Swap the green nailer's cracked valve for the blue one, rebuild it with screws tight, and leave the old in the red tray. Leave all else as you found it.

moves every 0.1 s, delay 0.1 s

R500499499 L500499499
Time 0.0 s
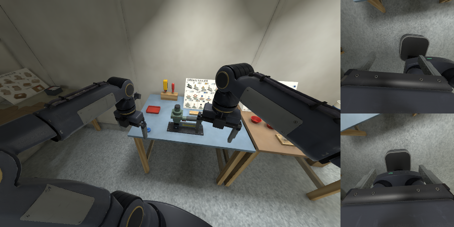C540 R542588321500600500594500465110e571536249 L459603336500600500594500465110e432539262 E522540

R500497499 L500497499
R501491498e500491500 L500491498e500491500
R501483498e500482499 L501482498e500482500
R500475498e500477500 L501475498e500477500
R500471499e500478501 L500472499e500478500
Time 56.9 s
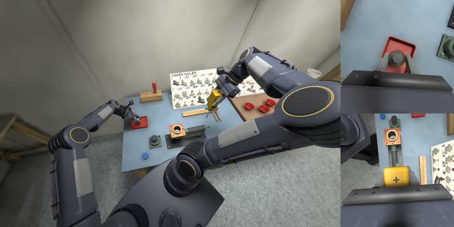C553 R554608350460591491479501598042e567539279 L439681371545586523546500411042e415594288 E459553

L500501498
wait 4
L500498499
hold
hold
hold
L500506499
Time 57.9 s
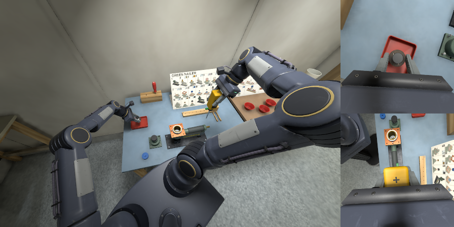C553 R554608350460591491479501598042e567539279 L439682371544587523546500411042e414594288 E459553

L500514499
L500521498
L500522498
L500519498
L500511499
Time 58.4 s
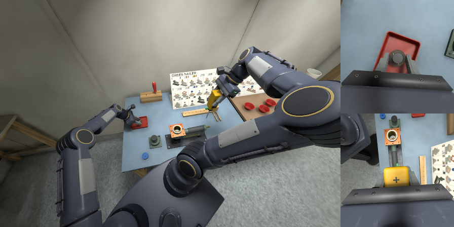C553 R554608350460591491479501598042e567539279 L439691371545587523546500411042e415601290 E459553

L500504499
hold
hold
hold
L500499499500500500512
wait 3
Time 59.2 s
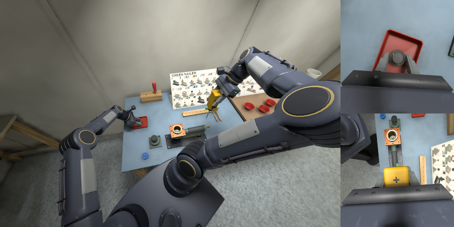C553 R554608350460591491479500598042e567539279 L439693371544587523546500411042e415603290 E459553

hold
hold
L500496498
L500491498
L500487499
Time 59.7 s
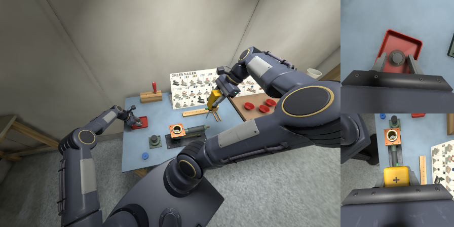C553 R554608350460591491479501598042e567539279 L439691371544587523546500411054e415601290 E459553

L500485499
L500489499
L500493499
hold
hold
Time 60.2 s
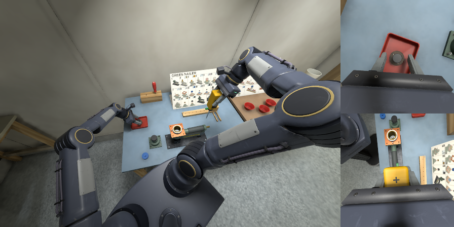C553 R554608350460591491479500598042e567539279 L439687372544587523546500411054e415598289 E459553

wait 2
L501499499500500500460
L501499499500500500460
L501499499500500500460
hold
L500499499501500500460
L500499499501500500466
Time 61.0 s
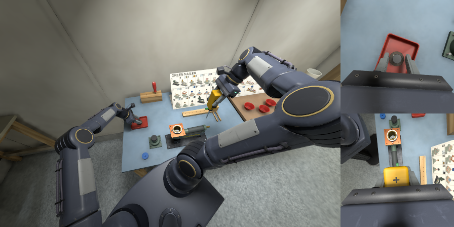C553 R554608350460591491479501598042e567539279 L440687372544587523546500411027e415598289 E459553

hold
hold
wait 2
L500495498
L500489497500501500500
L500483492500503500500
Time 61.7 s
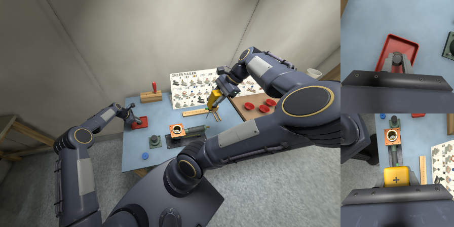C553 R554608350460591491479501598042e567539279 L440685371544587523546500411022e415597289 E459553

L501480484500506500500
L501484470500510500500e490475488
L503492457500513500500e487474485
L503501449499515500500
L503507446499517500500
